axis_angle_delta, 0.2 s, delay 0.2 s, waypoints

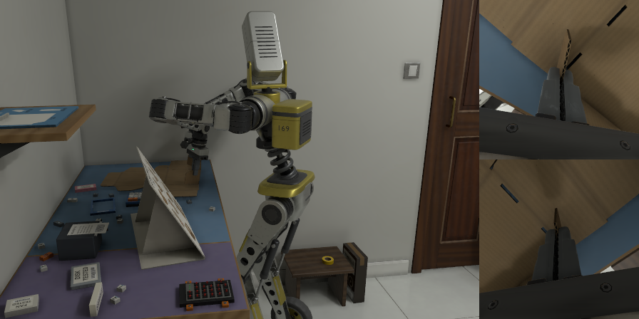R 527 -192 66, 14 11 -98, 4 -99 -10, 2. L 369 29 66, 14 10 -99, 87 -49 7, 2. Base. Camera -650 1593 685, 43 -85 -29, -89 -45 -1

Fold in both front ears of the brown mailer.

right position: -0.9 1.9 -0.2; rotation: -0.17 -0.11 0.98 28.5; gripper: 0.0
left position: 0.7 -0.8 -0.1; rotation: 0.15 0.11 -0.98 20.4; gripper: 0.0
base: 0.0 0.0 0.0
